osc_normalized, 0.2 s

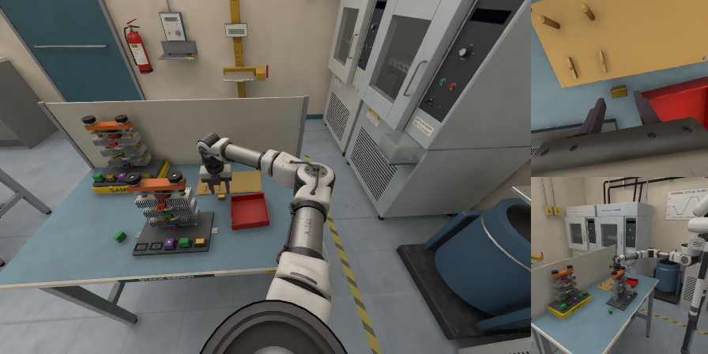R 770 242 56, 1 1 -100, 20 -98 -1, 50. Base. Camera 252 8 643, 72 7 -69, 9 -100 0

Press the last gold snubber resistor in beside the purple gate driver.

[0.000, 0.003, -0.044, -0.001, 0.000, -0.007, 0.10, 0.000, 0.000, 0.000]
